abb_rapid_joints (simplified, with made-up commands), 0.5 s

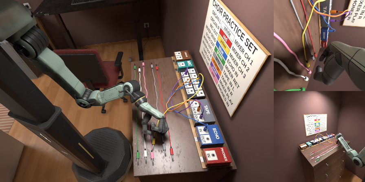R joints 82 11 110 -42 -71 -28, -7 -582 56, -81 -18 -56, 20 -98 2, 10, tips 22 36 129, 23 77 131, 8 53 90, -13 48 80. Torso joints 682. Base. Camera -319 -712 797, 57 32 -76, 36 -92 -12
MoveAbsJ [81.5,11.0,110.0,-41.7,-70.8,-27.7], v10, fine, tool0;
g_MoveTo 9.6;
Set_thumb [22.2,36.1,129.0];
Set_index [23.3,77.2,130.8];
Set_middle [8.1,52.5,89.8];
Set_ring [-13.2,48.3,79.5];
Set_torso [681.9];
Set_base [0.0,0.0,0.0];

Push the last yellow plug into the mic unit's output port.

MoveAbsJ [83.7,7.0,107.9,-38.8,-62.9,-27.8], v100, fine, tool0;
g_MoveTo 5.0;
Set_thumb [22.4,40.0,127.5];
Set_index [24.3,71.5,129.1];
Set_middle [8.1,52.7,89.4];
Set_ring [-13.2,48.3,78.8];
Set_base [0.1,0.0,0.0];
